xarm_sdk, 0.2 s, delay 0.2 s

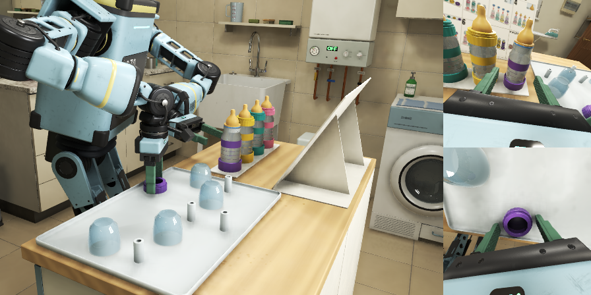R 268 -405 24, -1 0 -100, 5 -100 0, 75. L 381 -194 88, 89 -43 -17, -43 -90 -1, 74. Base. Camera 509 -1300 416, -8 95 -31, 99 10 5
right.set_servo_cartesian([268.1, -405.2, 24.3, 179.9, 0.4, 2.9])
right.set_gripper_position(576)
left.set_servo_cartesian([380.7, -193.7, 88.0, -177.5, -80.0, -28.2])
left.set_gripper_position(570)
base.move(0.0, 0.0, 0.0)

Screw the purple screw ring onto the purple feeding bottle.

right.set_servo_cartesian([269.1, -405.0, 24.1, 179.9, 0.4, 2.9])
right.set_gripper_position(144)
left.set_servo_cartesian([380.9, -193.7, 87.8, -176.8, -79.9, -28.9])
base.move(0.2, 0.0, 0.0)
